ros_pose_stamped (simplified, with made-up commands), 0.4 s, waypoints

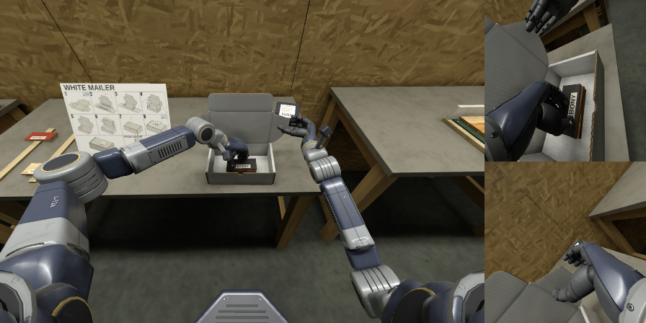R 665 -169 188, 71 70 -9, 70 -71 0, 66, tips 15 7 125, 21 87 126, 4 87 126, -13 88 122, -27 87 110. L 585 17 53, 0 -2 -100, -57 82 -2, 23, tips 15 -30 123, 21 -67 125, 4 -68 125, -13 -70 122, -28 -72 110. Base. Head 0 48. Camera 111 0 590, 67 0 -74, 0 -100 0
right_pose: {position: {x: 0.6652, y: -0.1686, z: 0.1878}, orientation: {x: -0.683, y: -0.279, z: -0.624, w: 0.255}}
right_gripper: {position: 0.0655}
right_thumb: {thumb_x: 0.0152, thumb_y: 0.0066, thumb_z: 0.1245}
right_index: {index_x: 0.0207, index_y: 0.0869, index_z: 0.1257}
right_middle: {middle_x: 0.0038, middle_y: 0.0873, middle_z: 0.1257}
right_ring: {ring_x: -0.0128, ring_y: 0.0878, ring_z: 0.1219}
right_little: {little_x: -0.0271, little_y: 0.0868, little_z: 0.1099}
left_pose: {position: {x: 0.5855, y: 0.0172, z: 0.0530}, orientation: {x: 0.297, y: -0.955, z: 0.009, w: 0.000}}
left_gripper: {position: 0.0230}
left_thumb: {thumb_x: 0.0153, thumb_y: -0.0297, thumb_z: 0.1232}
left_index: {index_x: 0.0208, index_y: -0.0672, index_z: 0.1250}
left_middle: {middle_x: 0.0039, middle_y: -0.0681, middle_z: 0.1250}
left_ring: {ring_x: -0.0126, ring_y: -0.0701, ring_z: 0.1215}
left_little: {little_x: -0.0275, little_y: -0.0721, little_z: 0.1096}
base: {forward: 0.0000, left: 0.0000, turn_left: 0.000}
head: {pan: 0.000, tilt: 0.836}

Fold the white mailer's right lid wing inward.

right_pose: {position: {x: 0.6666, y: -0.1685, z: 0.1869}, orientation: {x: -0.683, y: -0.280, z: -0.624, w: 0.256}}
right_gripper: {position: 0.0654}
right_thumb: {thumb_x: 0.0154, thumb_y: 0.0062, thumb_z: 0.1245}
right_index: {index_x: 0.0207, index_y: 0.0868, index_z: 0.1257}
right_middle: {middle_x: 0.0038, middle_y: 0.0872, middle_z: 0.1258}
right_ring: {ring_x: -0.0128, ring_y: 0.0876, ring_z: 0.1219}
right_little: {little_x: -0.0276, little_y: 0.0898, little_z: 0.1086}
left_pose: {position: {x: 0.5866, y: 0.0178, z: 0.0522}, orientation: {x: 0.298, y: -0.955, z: 0.008, w: 0.000}}
left_gripper: {position: 0.0346}
left_thumb: {thumb_x: 0.0143, thumb_y: -0.0207, thumb_z: 0.1252}
left_index: {index_x: 0.0209, index_y: -0.0696, index_z: 0.1255}
left_middle: {middle_x: 0.0039, middle_y: -0.0693, middle_z: 0.1255}
left_ring: {ring_x: -0.0126, ring_y: -0.0700, ring_z: 0.1216}
left_little: {little_x: -0.0274, little_y: -0.0719, little_z: 0.1096}
base: {forward: 0.0000, left: 0.0001, turn_left: 0.000}
